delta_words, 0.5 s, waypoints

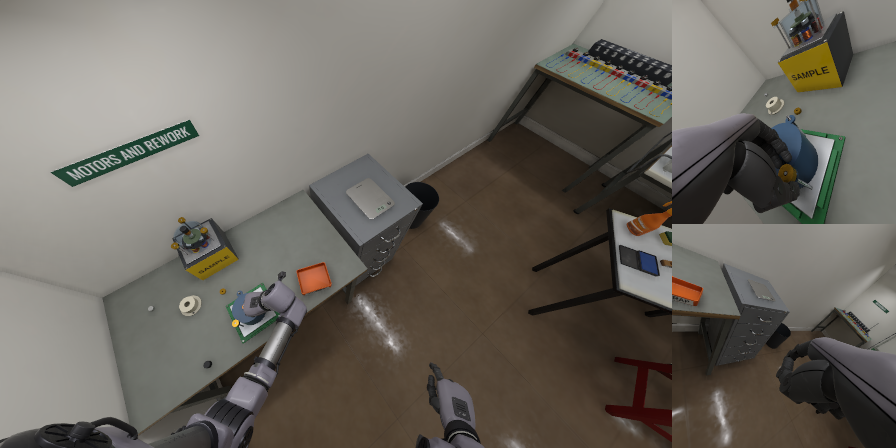R 260 772 -77, 0 100 0, 31 0 95, 0, tips 32 78 94, 26 110 121, 5 41 64, -11 37 59, -27 36 54. L -274 914 182, 0 100 -1, 100 0 -3, 27, tips 15 -26 124, 22 -68 125, 5 -67 125, -12 -43 56, -28 -40 52. Base. Camera 1019, 0 87 50, 100 0 0

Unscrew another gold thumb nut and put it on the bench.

R right 0t500500500i500500500m500499500r500500500l500500500 L right 2 near 2 tipaway 1 cw 62 open 4t500503500i500498500m500498500r500502510l500503507 B500500500
